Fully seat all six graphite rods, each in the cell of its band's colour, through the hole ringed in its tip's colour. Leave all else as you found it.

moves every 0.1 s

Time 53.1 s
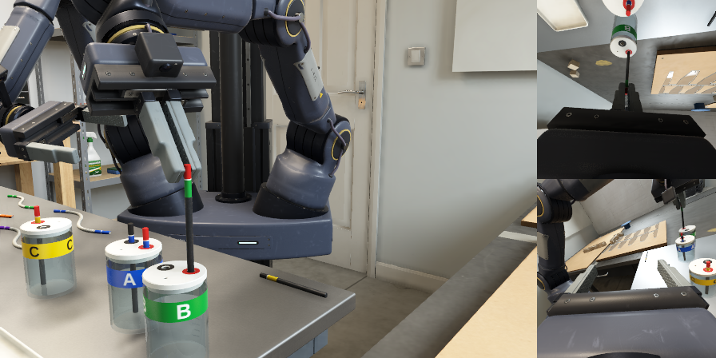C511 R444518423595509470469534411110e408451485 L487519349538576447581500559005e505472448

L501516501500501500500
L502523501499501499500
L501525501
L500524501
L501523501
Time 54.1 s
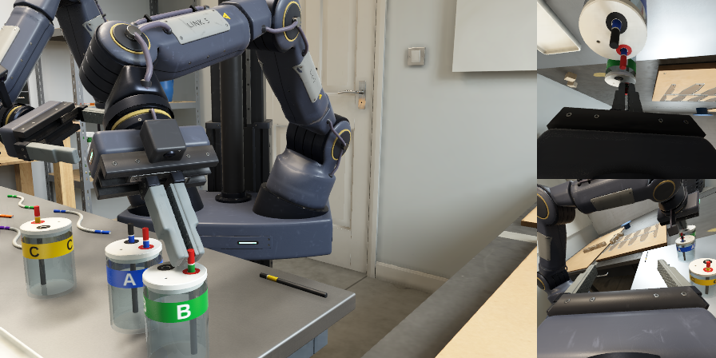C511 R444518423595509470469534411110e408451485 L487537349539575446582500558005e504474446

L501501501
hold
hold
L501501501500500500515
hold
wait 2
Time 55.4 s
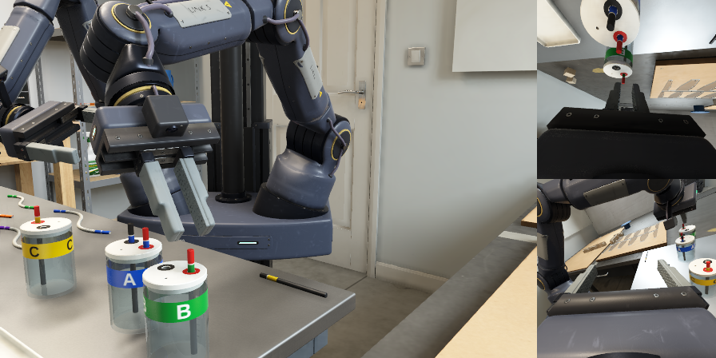C511 R444518423595509470469534411110e408451485 L488532351540574446581500559020e505471449

L518491542497490497500
L520498547497491497500
L520505549498492498500e509477526
L520510548498492498500e508482522
L519516546498492497500
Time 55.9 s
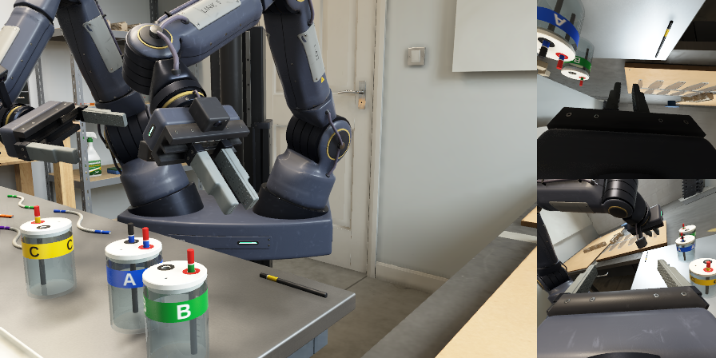C511 R444518423595509470469534411110e408451485 L498533378552569450570500572020e508458464

L518521543498492497500
L515527537498493498500
L512530528498495499500
L507528517499497499500
L504523508
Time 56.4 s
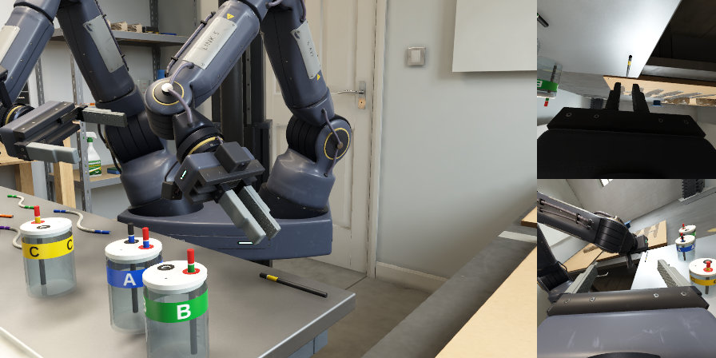C511 R444518423595509470469534411110e408451485 L504548393559565452563500578020e505456468

L502515504
hold
L500500501
hold
hold
hold
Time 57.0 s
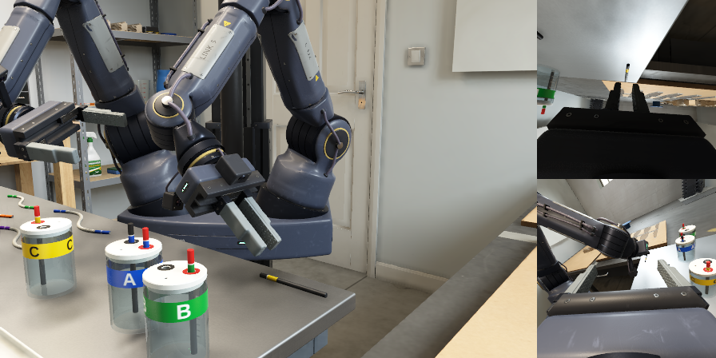C511 R444518423595509470469534411110e408451485 L504550393559565453563500578020e503457467

L501508501
L501516501
L501517500
L500514500
L501510501
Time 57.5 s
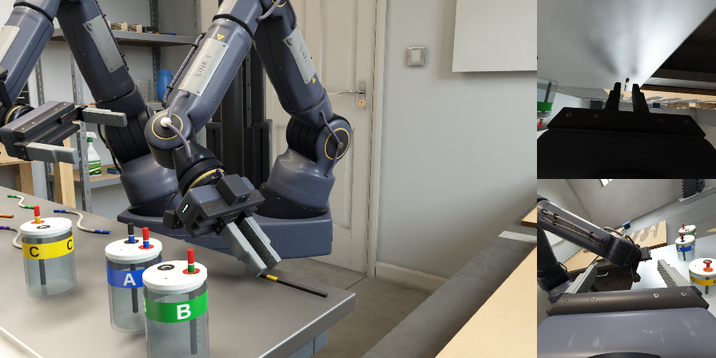C511 R444518423595509470469534411110e408451485 L504557393559565453563500578020e500460465

L501506501
L501503501
hold
hold
L501500501500500500480
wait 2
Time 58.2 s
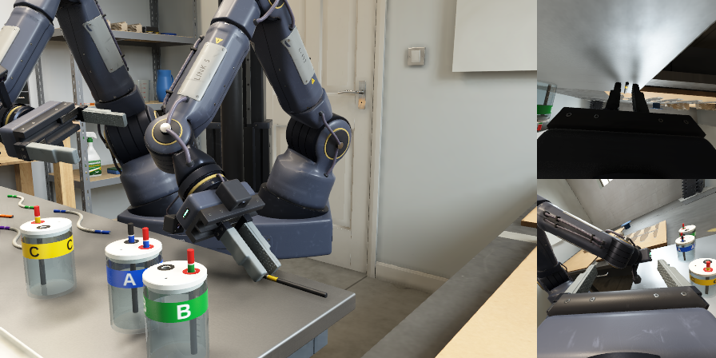C511 R444518423595509470469534411110e408451485 L504559393559565452563500578012e499461464

hold
hold
hold
L501494501
L500482501500500501500
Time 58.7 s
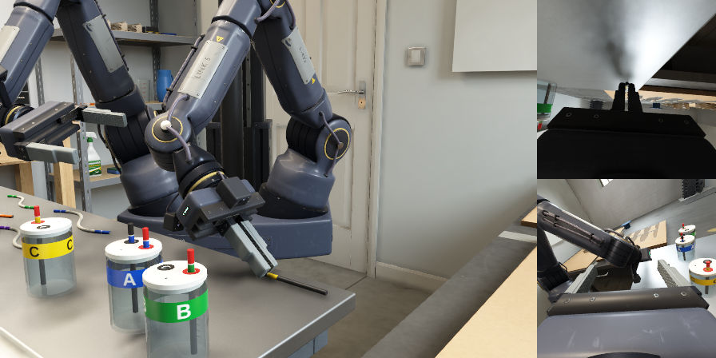C511 R444518423595509470469534411110e408451485 L504557393559565453563500578005e499461464

L497469500501500505500
L493460499503499510500
L490459499504499513500
L488465498504499516500
L485471497504498517500
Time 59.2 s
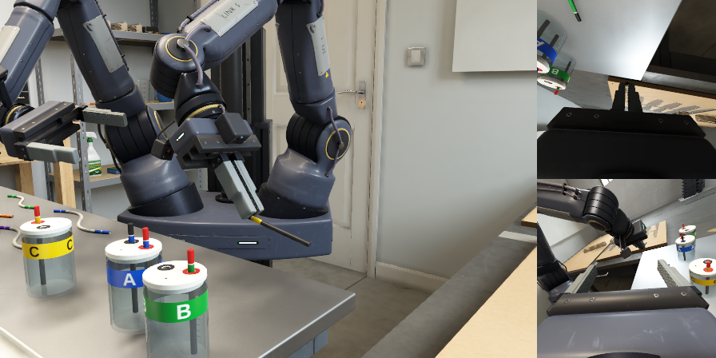C511 R444518423595509470469534411110e408451485 L499537392543580458560510579005e514452471

L482473497505498517500
L480474498506498517500
L478476497506498517500
L477478496506497517500
L475479496507497517500
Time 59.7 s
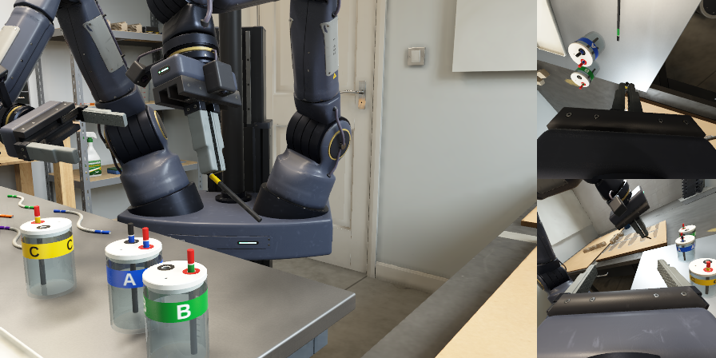C511 R444518423595509470469534411110e408451485 L487524390517594469552518584005e523451470

L474482496507497516500
L472483496507497517500
L472485496507497516500
L473487496508497516500
L472488496508497516500
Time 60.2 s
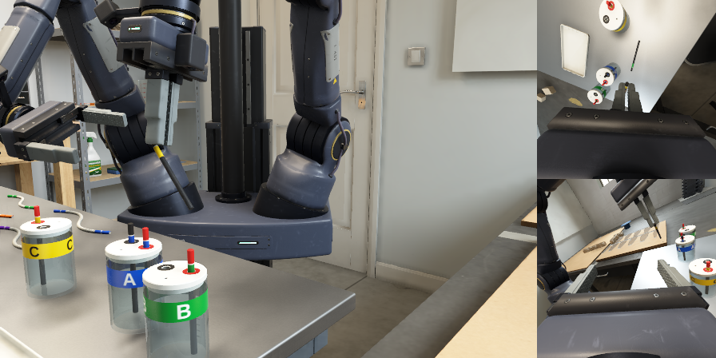C511 R444518423595509470469534411110e408451485 L472516388491598482542520589005e523455463

L472489496509498516500
L473491496509498515500
L474492496509497515500
L474494496510497515500
L475495497510497515500
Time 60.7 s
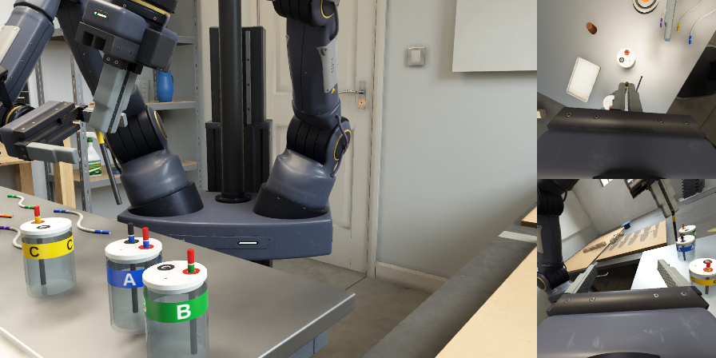C511 R444518423595509470469534411110e408451485 L456512385461592500531513594005e520463452

L476497497511497515500
L479498497511498515500
L480500497510498514500
L481501497509498512500
L483504498507499509500
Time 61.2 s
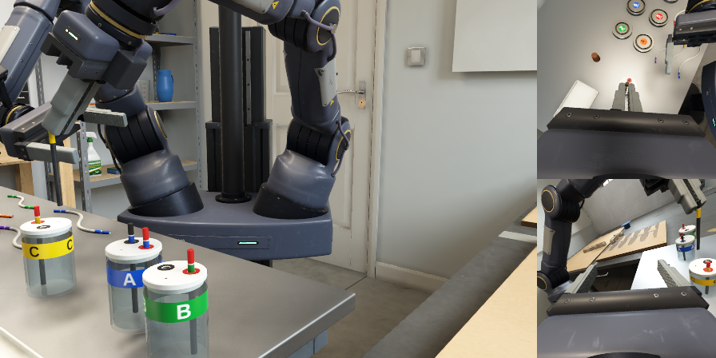C511 R444518423595509470469534411110e408451485 L444512383439578514525502597005e518473443

L487508499504499505500
L491508500
L496504501500500501500
hold
hold
hold
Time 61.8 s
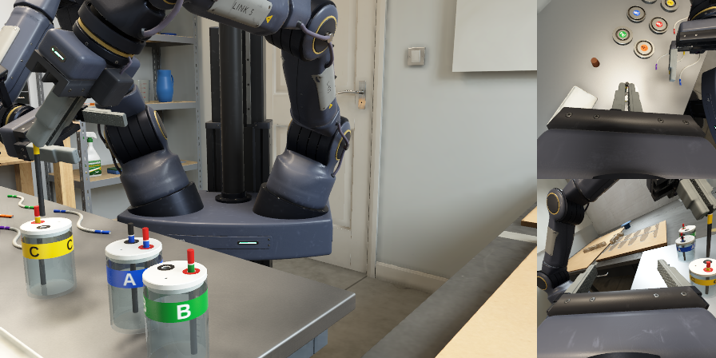C511 R444518423595509470469534411110e408451485 L440514382437576516525500597005e517476441

L501500501
L501503501
L501504501
L501504501
L501504501
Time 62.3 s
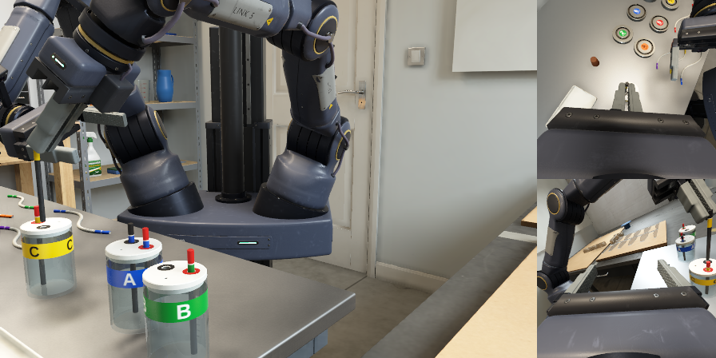C511 R444518423595509470469534411110e408451485 L440516382437576516525500597005e517476440

L501505501
L501505501
L501504501
L501503501
L501499501
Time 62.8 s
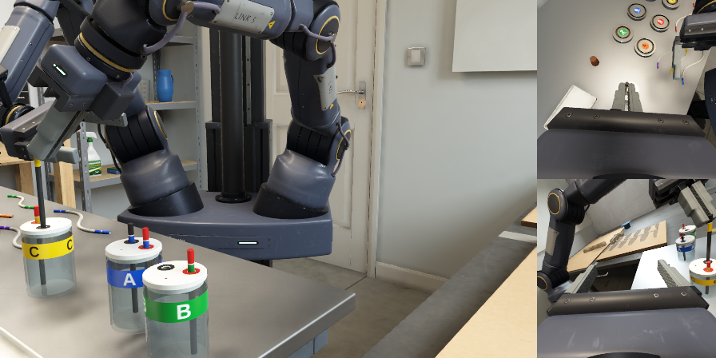C511 R444518423595509470469534411110e408451485 L440518382436575516525501597005e518476440

hold
hold
hold
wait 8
L500497502
hold
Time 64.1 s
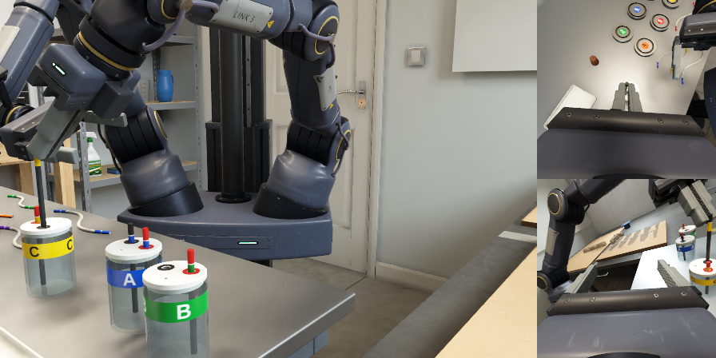C511 R444518423595509470469534411110e408451485 L440518382437576516525500597005e518476440

L500500502
L501502501
L501503501
L501503501
hold
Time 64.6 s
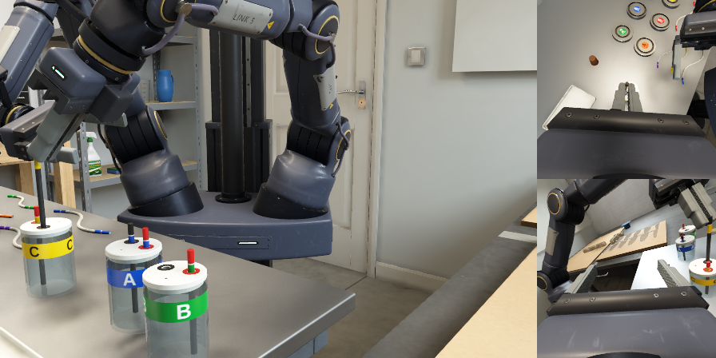C511 R444518423595509470469534411110e408451485 L440519382437576516525500597005e518476440

hold
L501507500
L501515500
L501522501
L501524501
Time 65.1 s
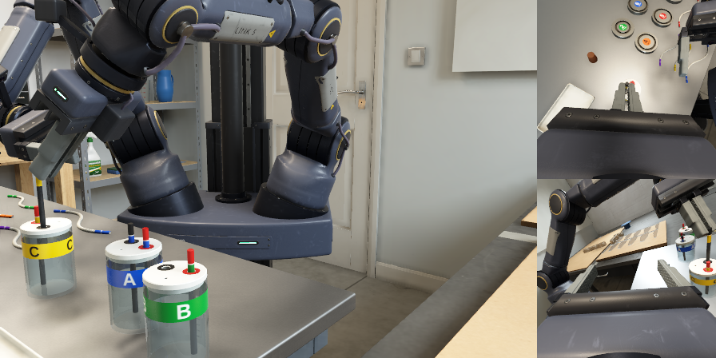C511 R444518423595509470469534411110e408451485 L440524382437576516525500597005e519477440

L501524501
L501523501
L501519501
L501513501
L501508501
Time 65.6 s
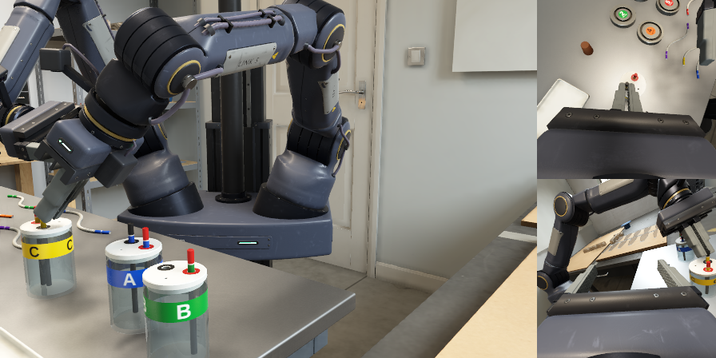C511 R444518423595509470469534411110e408451485 L440536382437576516525500597005e520479438

L501504501
L501502501
hold
hold
L501499501500500500515
hold
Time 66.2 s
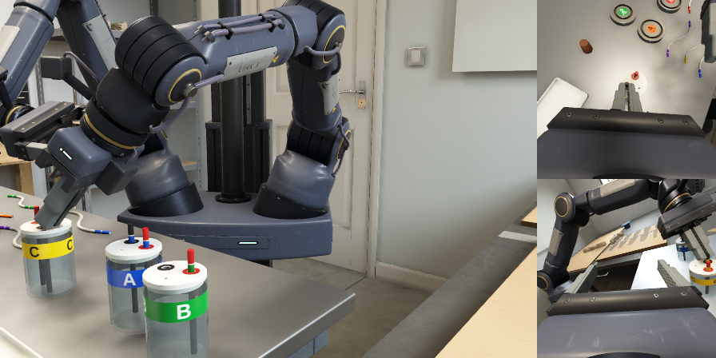C511 R444518423595509470469534411110e408451485 L440538382437576516525500597005e520480438

hold
hold
L500497501
L500487501
L503478503500501501500
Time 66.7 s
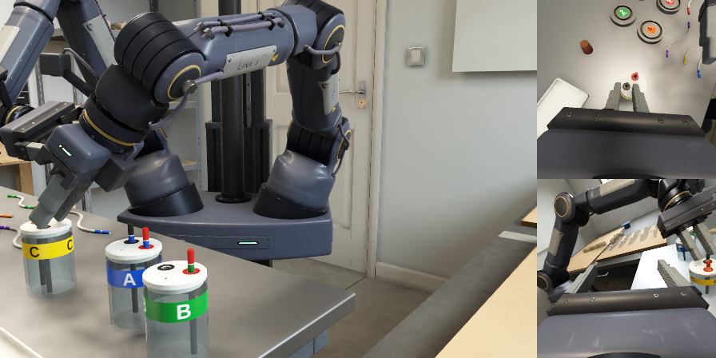C511 R444518423595509470469534411110e408451485 L440537382437576516525500597020e520479438

L517479513502504504500
L532485524504508507500
L541493526504510508500
L543499522504510508500
L543505513505510509500
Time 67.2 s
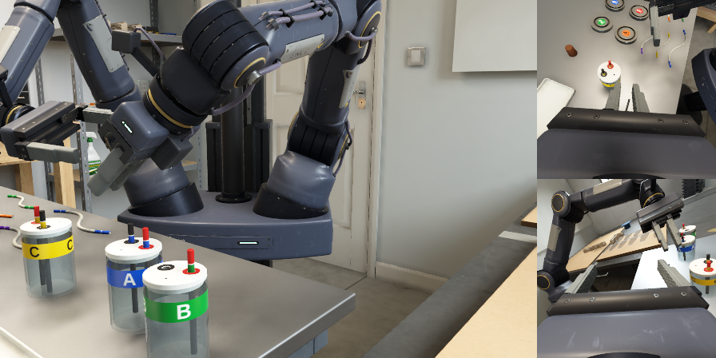C511 R444518423595509470469534411110e408451485 L456530392432567529537499593020e535474441

L542511504505511510500
L534520492505511511500
L524526483504510510500
L515531481503507507500
L507530484502504504500
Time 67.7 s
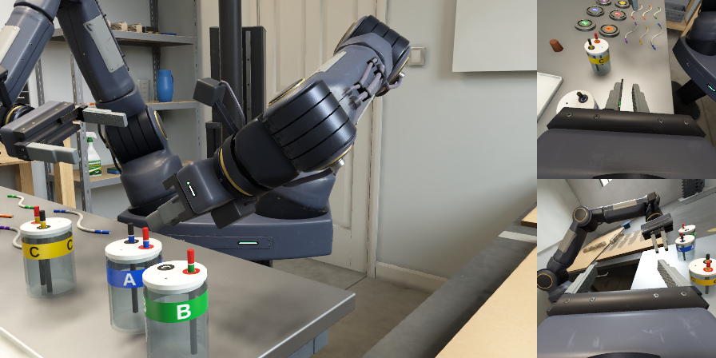C511 R444518423595509470469534411110e408451485 L472539388428553545553500585020e542491431

L502525491
L501519496
L500509499
L500503500
hold
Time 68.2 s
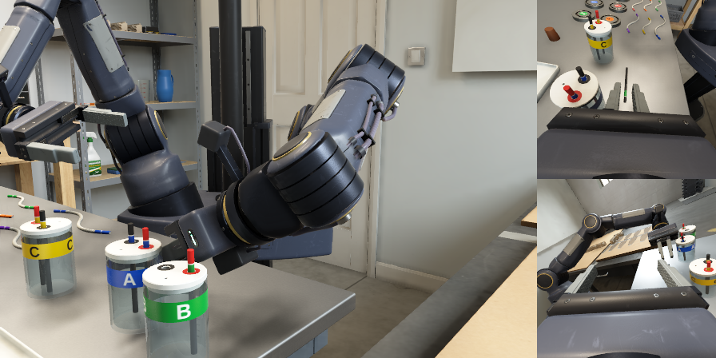C511 R444518423595509470469534411110e408451485 L473550384428550547555500584020e540499428

hold
L500507501
L500516502
L500518502
L500514501
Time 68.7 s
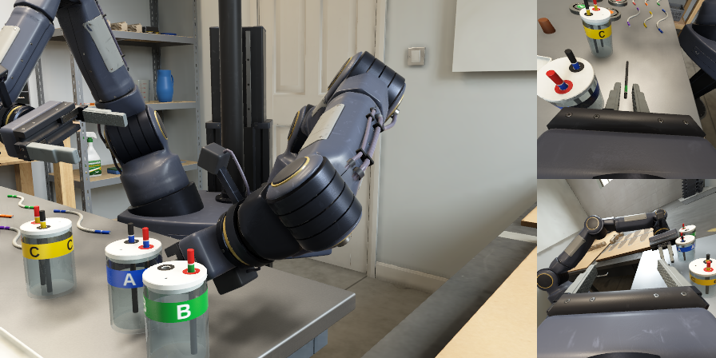C511 R444518423595509470469534411110e408451485 L473555384428550548555500584020e540502427

L500509500
L500506501
hold
hold
L500500501500500500480
hold
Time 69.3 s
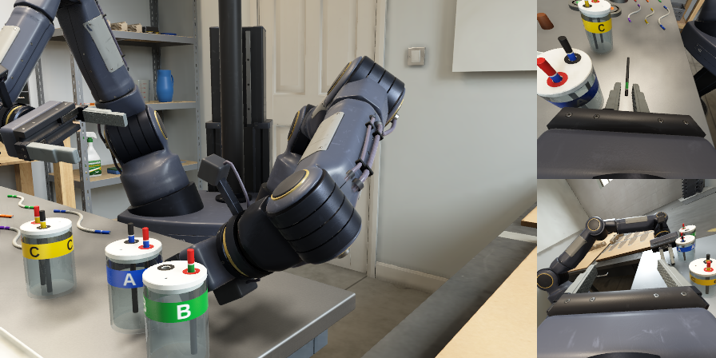C511 R444518423595509470469534411110e408451485 L473558384428550547555500584020e539504426

hold
hold
hold
hold
L501498501
L501487501499500500500
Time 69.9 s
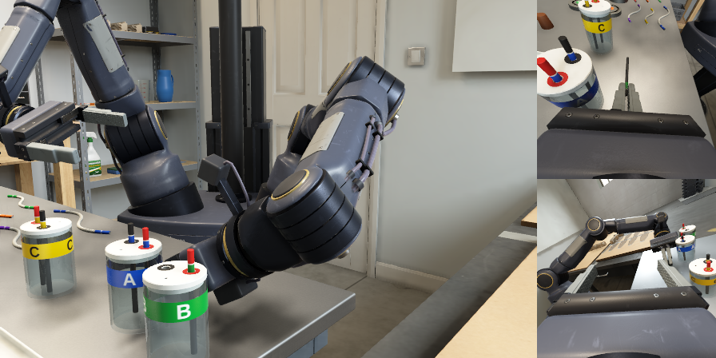C511 R444518423595509470469534411110e408451485 L473558384428550547555500584004e539504426

L500473501498500500500
L500461499493501499500
L501454497489501497500
L502458496485501496500
L503464495483502496500
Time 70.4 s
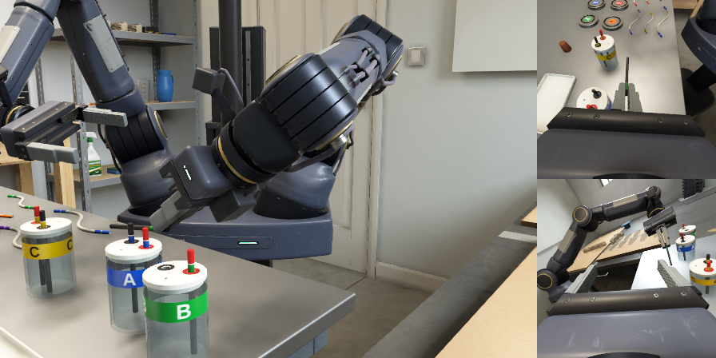C511 R444518423595509470469534411110e408451485 L473537382431562538556513582004e540489432

L503469493483503495500
L502470492482503494500
L503472492482504494500
L504474491482504493500
L504477490483504493500
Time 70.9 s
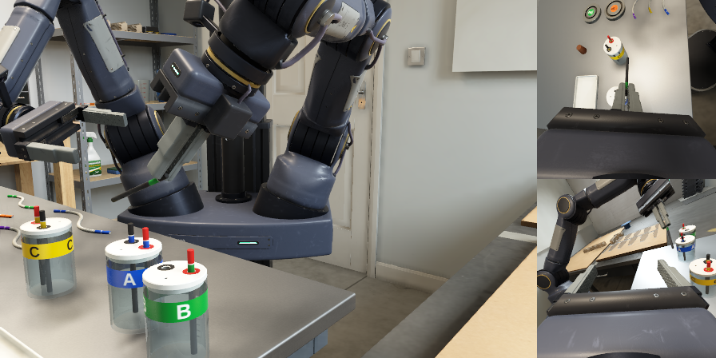C511 R444518423595509470469534411110e408451485 L475522377441579518564532570004e537476439

L503478490484504492500
L504480489484505492500
L504482488484506491500
L504484488484505491500
L504485488484505490500
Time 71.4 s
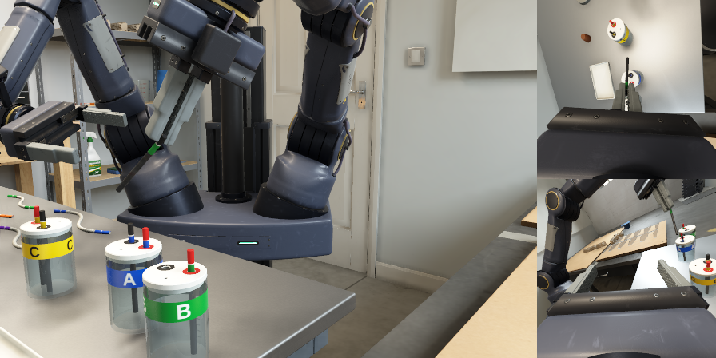C511 R444518423595509470469534411110e408451485 L477512370456590497576539552004e531471443

L504487488485506489500
L504489488486506489500
L504491488486506489500
L505492488486506489500
L504494488486506488500
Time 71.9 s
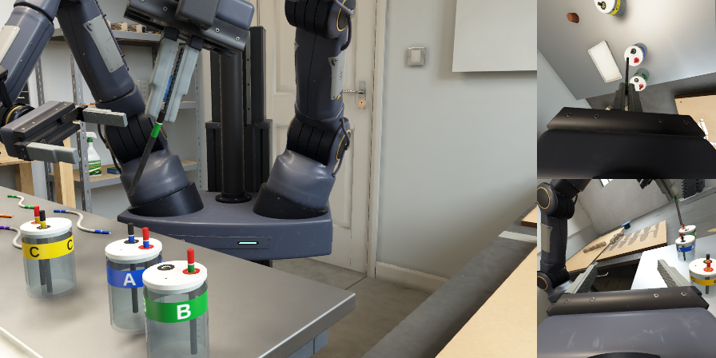C511 R444518423595509470469534411110e408451485 L479507363473594479588533534004e525468446

L504496489487506487500
L504497490488506486500
L503499490489506486500
L503502491489506486500
L504503491489506486500
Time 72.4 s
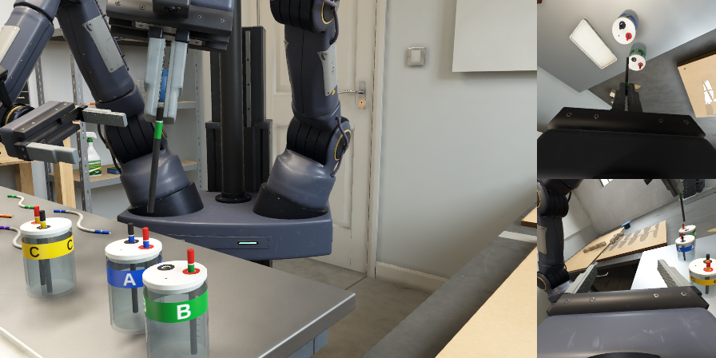C511 R444518423595509470469534411110e408451485 L480507356495591458598512516004e519466450

L504505492490505487500
L503510492492504489500
L502515494496502493500
L502516497
L502510499
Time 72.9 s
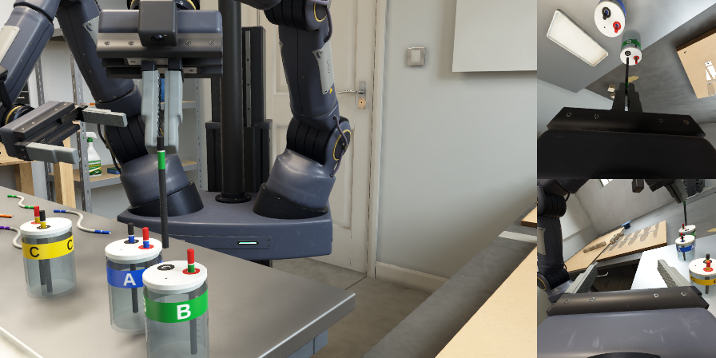C511 R444518423595509470469534411110e408451485 L482514353506587450599500510004e516465451

hold
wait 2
L500499501
L500501501
L500504500
L500505500
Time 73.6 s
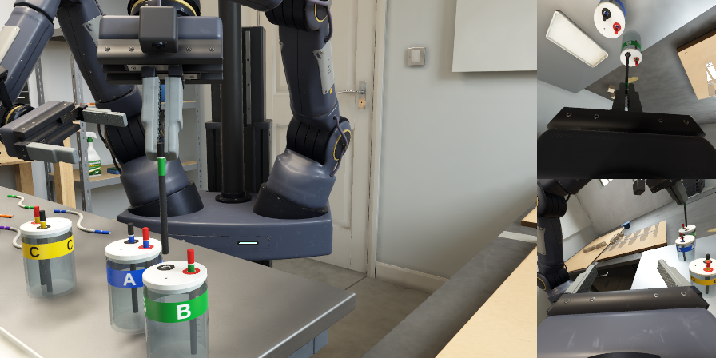C511 R444518423595509470469534411110e408451485 L481515353505587450599500510004e516465450

L500505500
L501504501e504502497
L501504501
L501504501
L500504501
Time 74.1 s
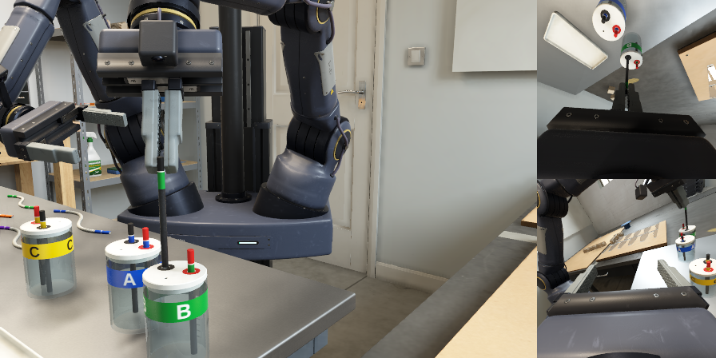C511 R444518423595509470469534411110e408451485 L481518352505587450599500510004e517466450

L501502501
hold
hold
hold
L501507501
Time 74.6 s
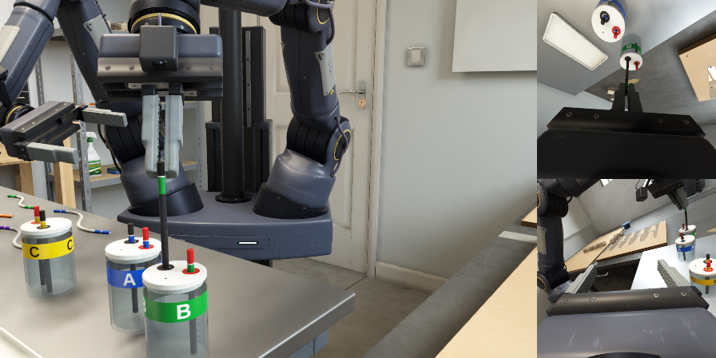C511 R444518423595509470469534411110e408451485 L481519352505587450599500510005e517466450

L501515501
L501522500
L501525501
L501526501
L501524501
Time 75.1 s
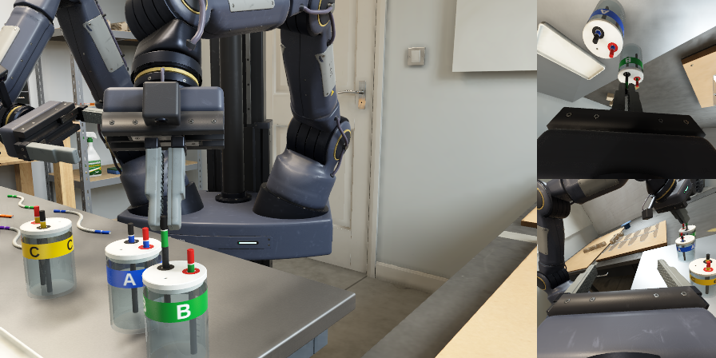C511 R444518423595509470469534411110e408451485 L481531352505587450599500510005e517467448

L501518501
L501513501
L501509501
L501505501
hold
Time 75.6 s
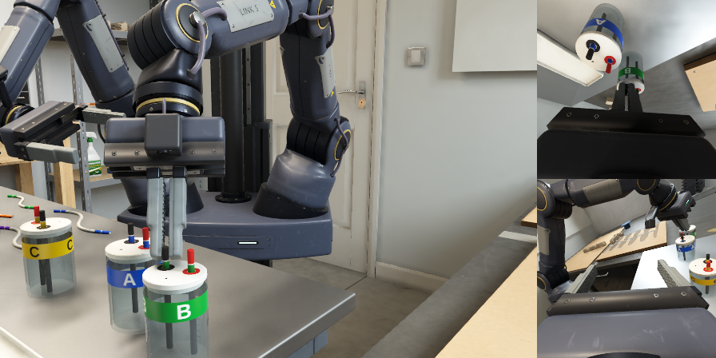C511 R444518423595509470469534411110e408451485 L481538352505586450599500510005e517468447

hold
L501500501500501500540
L501500501500501500540
L501500501500500500540
L501500501500500500540
L501500501500500500540
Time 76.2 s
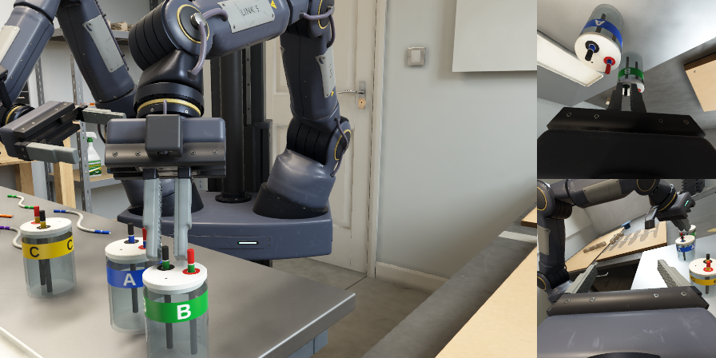C511 R444518423595509470469534411110e408451485 L481538352505586450600500510020e517468447

L500499501500500500540
L500499501500500500540
L500499501500500500540
L501499501500500500540
L501499501500500500532
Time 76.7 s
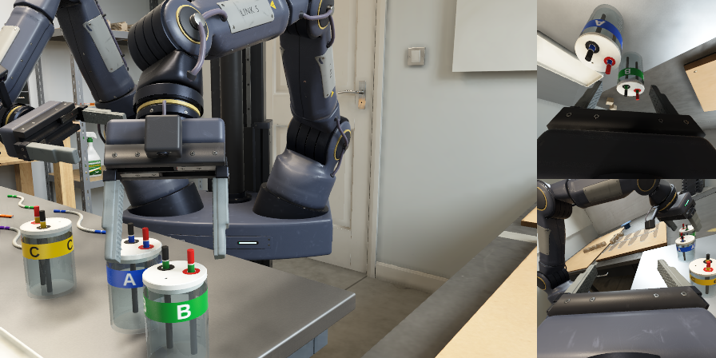C511 R444518423595509470469534411110e408451485 L481538352505587450600500510092e517468447

hold
hold
L500497501
L500490501
L501482501
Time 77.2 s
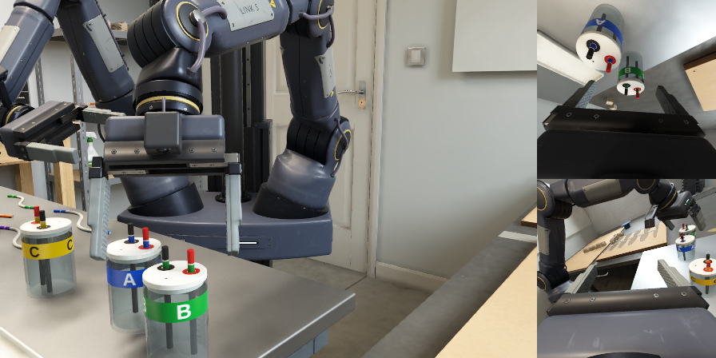C511 R444518423595509470469534411110e408451485 L481537352505587450600500510110e517468448

L501474503
L500469505
L500466508
L500468510
L500474510
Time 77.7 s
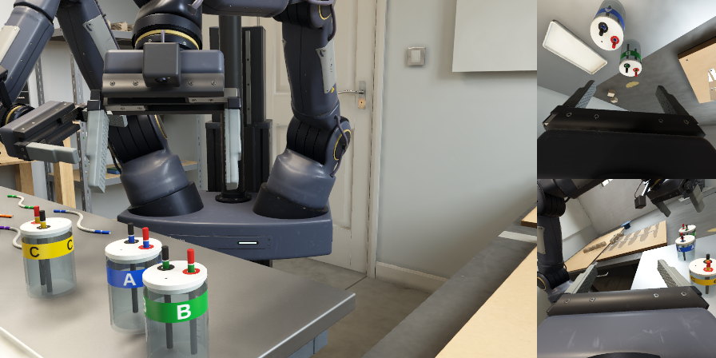C511 R444518423595509470469534411110e408451485 L481521355505586450600500510110e518464452

L500481509
L500490505
L500496502
hold
hold
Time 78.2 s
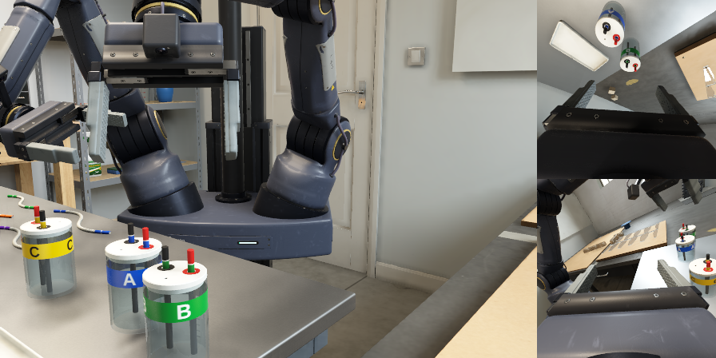C511 R444518423595509470469534411110e408451485 L481516357505587450600500510110e519462454

hold
hold
hold
hold
hold
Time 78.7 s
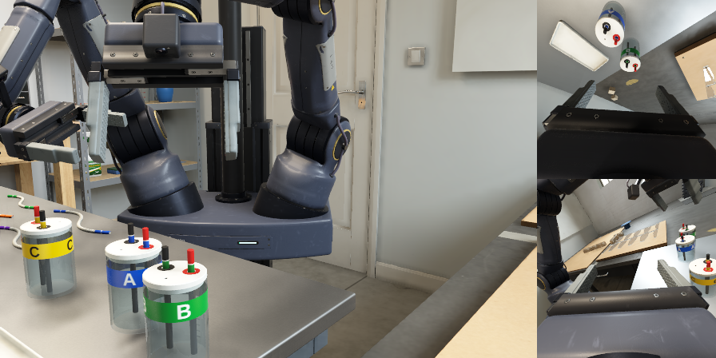C511 R444518423595509470469534411110e408451485 L481516357505587450600500510110e519462454

done
